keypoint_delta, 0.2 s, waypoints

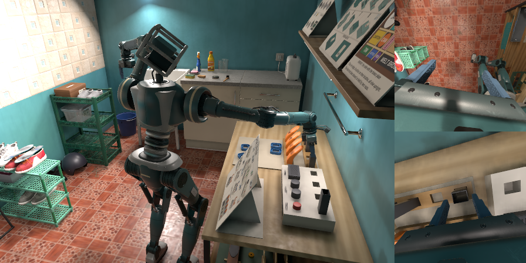R 609 759 1312, 22 97 -4, -24 1 -97, 54. L -475 458 1847, 0 100 0, 87 0 -49, 110. Base. Camera 870, -1 43 90, 100 3 0

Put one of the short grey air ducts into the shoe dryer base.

R501515501500501498500499498 L500500500 B500500500
